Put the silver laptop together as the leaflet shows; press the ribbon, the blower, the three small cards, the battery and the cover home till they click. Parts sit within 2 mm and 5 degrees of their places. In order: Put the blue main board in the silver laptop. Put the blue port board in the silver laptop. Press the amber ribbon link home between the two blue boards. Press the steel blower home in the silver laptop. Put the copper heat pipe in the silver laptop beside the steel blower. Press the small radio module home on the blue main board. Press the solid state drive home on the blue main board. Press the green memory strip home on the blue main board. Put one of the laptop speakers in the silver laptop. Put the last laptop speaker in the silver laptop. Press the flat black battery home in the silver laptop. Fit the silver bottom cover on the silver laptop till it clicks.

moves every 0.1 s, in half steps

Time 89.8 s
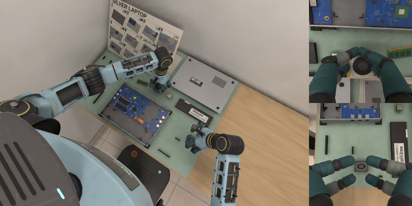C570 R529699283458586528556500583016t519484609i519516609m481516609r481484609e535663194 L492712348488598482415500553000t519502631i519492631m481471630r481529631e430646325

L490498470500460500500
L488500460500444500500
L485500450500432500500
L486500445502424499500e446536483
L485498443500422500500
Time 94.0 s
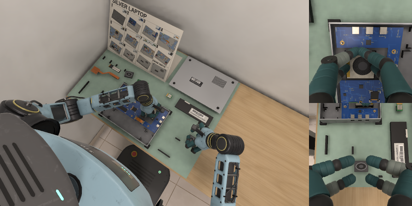C570 R529699283458586528556500583016t519484609i519516609m481516609r481484609e535663194 L486720317516598488444499417000t519502631i519492631m481471630r481529631e403667304

L497510499r500478493
L497512499
hold
hold
L497510499
L497504499
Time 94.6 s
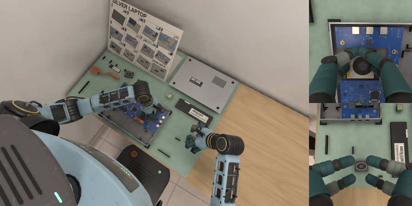C570 R529699283458586528556500583016t519484609i519516609m481516609r481484609e535663195 L486720317516598488444499417000t519502631i519492631m481471630r481529630e403667304

L497500499
L497498499
hold
hold
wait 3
Lt500492495i500517491m500517496r500483496
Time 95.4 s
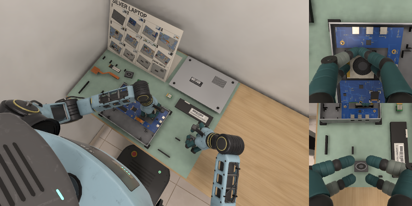C570 R529699283458586528556500583016t519484609i519516609m481516609r481484609e535663194 L486720317516598488444499417000t519502631i519492631m481471630r481529631e402667304

Lt500513500i500496498m500506499r500494499
Lt500525501i500477500m500496501r500504501
Lt500528501i500473501m500493501r500506501
Lt500523500i500477501m500492501r500508501
Lt500512499m500492500r500505500
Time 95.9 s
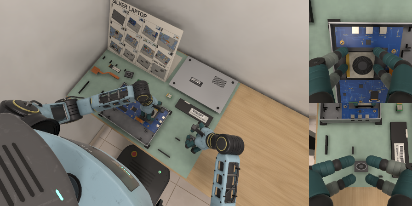C570 R529699283458586528556500583016t519484609i519516609m481516609r481484609e535663194 L485720317516598488444499417048t519532632i519468632m481466631r481534632e402667304

Lm500496500
Lm500499500
L499496498m500501500
L499492498m500502500
L499478498
L497464499m500501500
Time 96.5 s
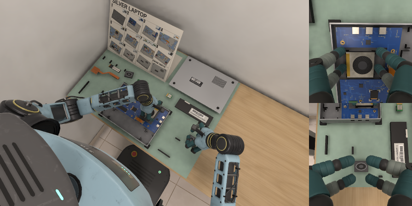C570 R529699283458586528556500583016t519484609i519516609m481516609r481484609e535663194 L485718317516598488444499417054t519535631i519465631m481464631r481536631e403667304

L497456499r500499500
L497458499
L499470498
hold
hold
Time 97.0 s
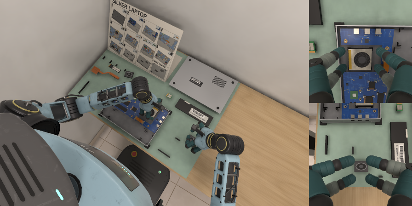C570 R529699283458586528556500583016t519484609i519516609m481516609r481484609e535663194 L485711317516598488444499417054t519535631i519465631m481465631r481535631e403666305

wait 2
Lt500501500i500499500m500499500r500501500
Lt500507501i500493501m500493501r500507501
Lt500518502i500482502m500482502r500518502
Lt500523501i500474500m500474500r500526500
Lt500521500i500475499m500475499r500525499
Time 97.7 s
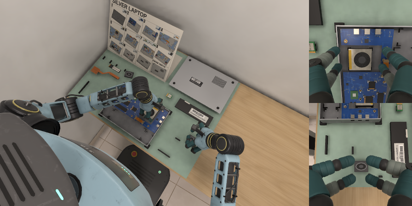C570 R529699283458586528556500583016t519484609i519516609m481516609r481484609e535663194 L485711317516598488444499417084t519551633i519451633m481450633r481549633e403666305

Lt500515498
hold
Li500497499r500503499
hold
L495500503t500491500i500509500m500510500r500491500
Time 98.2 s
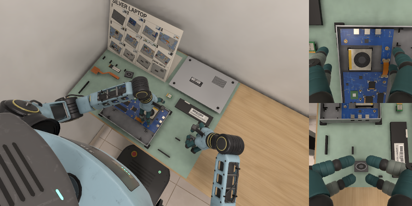C570 R529699283458586528556500583016t519484609i519516609m481516609r481484609e535663194 L485711317516598488444499417112t519565631i519434631m481434631r481566631e403666305

L483500511t500488500i500512500m500512500r500488500
L465500527503500501500t500489500i500511500r500489500
L440498548504500502500t500489499i500510499m500510499r500490499
L417498568503500505500t500489498i500510499m500510499r500489499
L401498578504500507500t500489493i500511497m500511498r500489497
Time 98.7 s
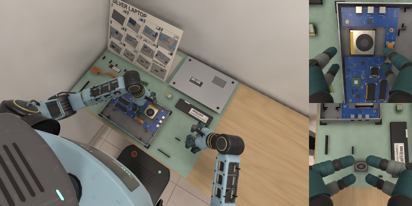C570 R529699283458586528556500583016t519484609i519516609m481516609r481484609e535663194 L477711324515598489444500417082t519548631i519450631m481449631r481550631e396665307

L394500583504500507500t500485486i500512490m500511491r500488490
L393500585504500507500t500484483i500516484m500514485r500484484
L393500585505500508500t500487486i500515483m500516483r500485483
L394498587505500508500t500491491i500512487m500513486r500488487
L392498587505500508500t500492495i500509491m500510490r500491491
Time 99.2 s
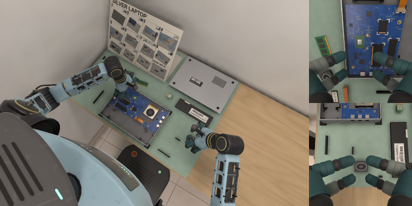C570 R529699283458586528556500583016t519484609i519516609m481516609r481484609e535663194 L452711345510599493444500417038t519526611i519472613m481472613r481528613e381658311

L392498587505500508500t500490498i500508495m500508494r500492495
L392498587505500508500t500491499i500509497m500509497r500491497
L393500585507500507500t500495500i500510499m500510499r500490499
L393500585506498506500t500497500i500505500m500505500r500495500
L393500585506500506500i500504500m500505500r500496500
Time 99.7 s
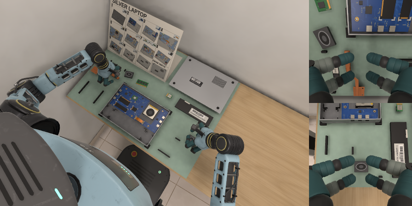C570 R529699284458586528556500583016t519484609i519516609m481516609r481484609e535663194 L429711364505600496444500417017t519516609i519483609m481482609r481517609e370649314

L395502584505500508500t500497498i500503498m500503498r500497498
L398512582505500508500t500499500i500502500m500502500r500498500
L411522572504500507500
L430528554505500504500t500501501
L453524535505500504500
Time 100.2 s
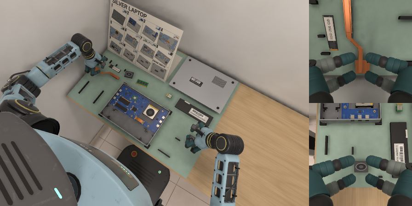C570 R528699284458586528556500583016t519484609i519516609m481516609r481484609e535663194 L409715380501600499444500417014t519515609i519485609m481485609r481515609e368644317

hold
L493504504
hold
hold
hold
hold
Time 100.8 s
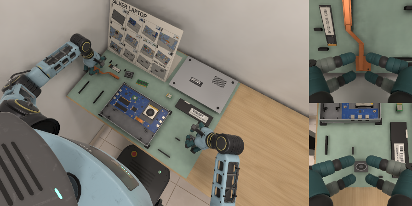C570 R529699284458587528556500583016t519484609i519516609m481516609r481484609e535663194 L407716382500600500444500417014t519515609i519485609m481485609r481515609e368645318

hold
hold
L502498496
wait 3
L501504497
L501510497
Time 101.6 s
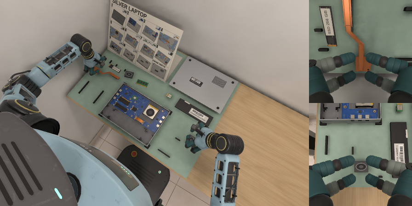C570 R529699284458587528556500583016t519484609i519516609m481516609r481484609e535663194 L408716381500600500444500417014t519515609i519485609m481485609r481515609e368645318

L501522497
L500532496
L500536496
L500534496
L499526498
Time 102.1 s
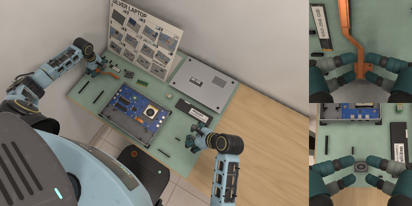C570 R529699284458587528556500583016t519484609i519516609m481516609r481484609e535663194 L408723381500600500444500417014t519515609i519485609m481485609r481515609e371647317

L501518497500500500500
L501512497
L499508498
L499506498
hold
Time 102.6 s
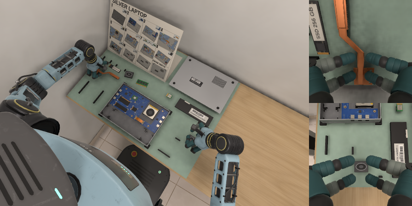C570 R529699284458587528556500583016t519484609i519516609m481516609r481484609e535663194 L408726381500600500444500417014t519515609i519485609m481485609r481515609e372648317

hold
hold
Lt500495500i500505500m500505500r500495500
Lm500501500
Lt500495500i500505500r500495500
Lt500495500i500505500r500495500
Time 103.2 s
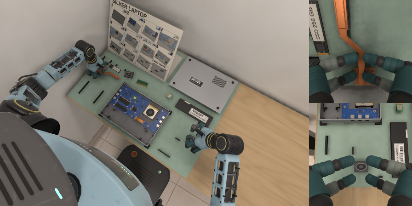C570 R529699284458586528556500583016t519484609i519516609m481516609r481484609e535663194 L408726381500600500444500417004t519510609i519490609m481486610r481510609e372648317

Lt500499500i500505500r500501500
Lt500501500i500505500
Lt500498498i500503498m500505497r500496498
Lt500496498i500503497
L501498497i500502497r500495498
